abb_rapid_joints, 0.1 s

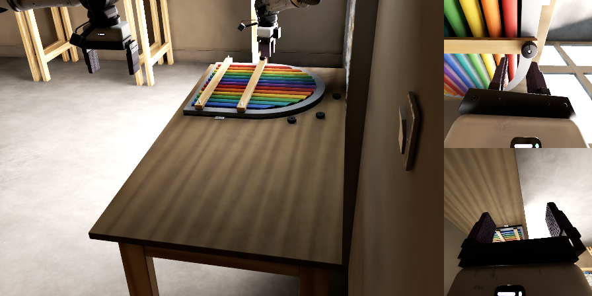R joints 65 7 -85 93 65 -92 84, 442 73 297, 0 0 -100, 0 -100 0, 94. L joints -22 48 -124 94 -47 -71 -139, -323 321 83, -1 0 -100, -99 17 1, 37. Torso joints 619. Base. Camera 1387 594 669, -83 -23 -50, -24 97 -6
T_ROB_R: MoveAbsJ [65.0,6.8,-85.4,92.5,65.2,-92.3,84.2], vmax, fine, tool0;
T_ROB_R: g_MoveTo 94.0;
T_ROB_L: MoveAbsJ [-21.7,48.1,-123.7,93.8,-46.7,-70.7,-139.4], vmax, fine, tool0;
T_ROB_L: g_MoveTo 37.1;
Set_torso [619.2];
Set_base [0.0,0.0,0.0];

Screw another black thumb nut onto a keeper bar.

T_ROB_L: MoveAbsJ [-18.2,55.1,-123.0,97.6,-48.5,-65.9,-135.4], vmax, fine, tool0;
